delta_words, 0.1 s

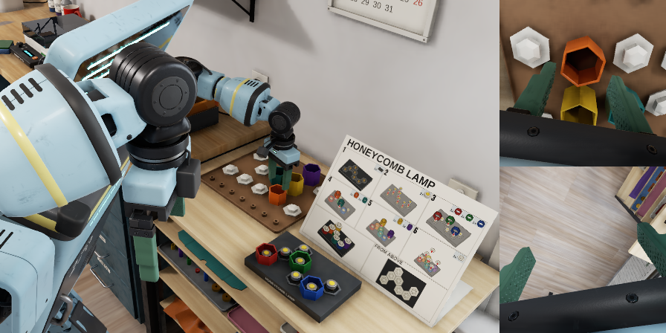R -90 428 476, 0 100 0, 15 0 99, 110. L 120 849 1207, 0 100 0, -55 0 83, 56. Base. Camera 927, 2 55 83, 100 -4 0

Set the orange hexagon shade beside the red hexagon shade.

R right 0 L down 8
